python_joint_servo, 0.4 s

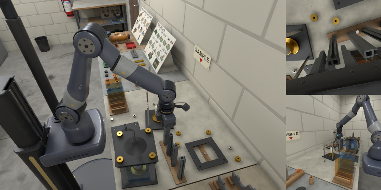R joints 19 32 92 0 56 -20, 467 -144 977, 0 0 -100, 1 -100 0, 39. Torso joints 535. Base. Camera 257 -685 1652, 16 76 -63, 97 -24 -5
arm.servo_j([0.340, 0.567, 1.600, 0.001, 0.977, -0.346])
arm.gripper.move(0.039)
torso.move(0.535)
base.move(0.000, 0.000, 0.000)

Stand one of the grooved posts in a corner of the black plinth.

arm.servo_j([0.339, 0.566, 1.598, 0.000, 0.978, -0.345])
arm.gripper.move(0.000)
